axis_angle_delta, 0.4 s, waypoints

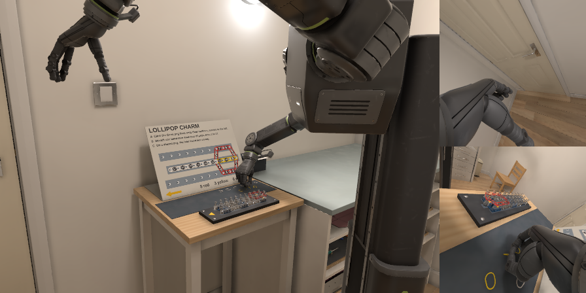R 212 -510 11, -6 4 -100, 54 84 0, 0, tips 15 35 91, 17 43 92, 5 37 55, -8 34 50, -18 34 45. L 569 70 461, 0 0 -100, -100 0 0, 81, tips 13 10 103, 18 -89 104, 3 -89 105, -11 -90 102, -24 -88 86. Base. Camera 238 682 466, 7 -97 -23, -100 -8 1

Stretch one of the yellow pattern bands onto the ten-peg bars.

right position: 0.2 0.3 -0.3; rotation: 0.95 -0.21 -0.25 0.1; gripper: 0.0; thumb: 0.0 0.5 -0.3; index: 0.0 -0.6 -0.4; middle: 0.0 0.0 -0.1; ring: 0.0 0.1 -0.1; little: 0.0 0.0 -0.1
left position: 0.0 0.0 0.0
base: 0.0 0.0 0.0
